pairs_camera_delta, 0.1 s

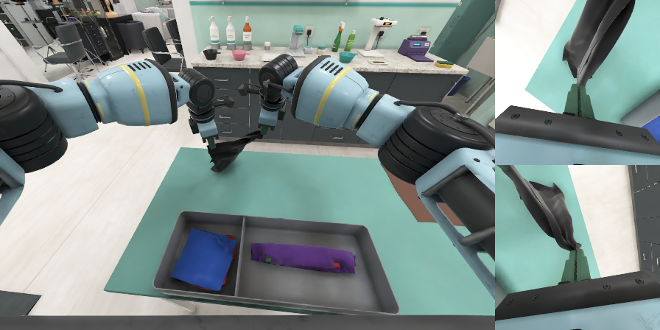R 57 -118 599, -7 44 89, 18 -87 45, 2. L -121 -71 600, 2 56 83, 33 78 -53, 2. Base. Head 0 46. Camera 1348, 0 -70 -72

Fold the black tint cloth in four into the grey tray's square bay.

R: position x=-3 y=-19 z=-12 rotation rx=+1.5 ry=+0.0 rz=-1.4 grip=+2 | L: position x=-18 y=-31 z=-6 rotation rx=+3.5 ry=+3.8 rz=+5.4 grip=+1
